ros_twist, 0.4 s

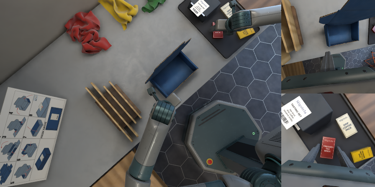R 659 -137 780, 21 -14 -97, -53 -84 0, 71. L 472 329 909, 6 -25 -97, 19 -95 26, 0. Base. Camera 492 464 1858, 9 -6 -99, -52 -85 0

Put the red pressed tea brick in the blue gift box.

right_twist: {linear: {x: 0.001, y: -0.001, z: -0.002}, angular: {x: 0.00, y: 0.00, z: 0.00}}
right_gripper: {position: 0.039}
left_twist: {linear: {x: 0.000, y: 0.000, z: 0.000}, angular: {x: 0.00, y: 0.00, z: 0.00}}
left_gripper: {position: 0.000}
cmd_vel: {linear: {x: 0.000, y: 0.000}, angular: {z: 0.000}}
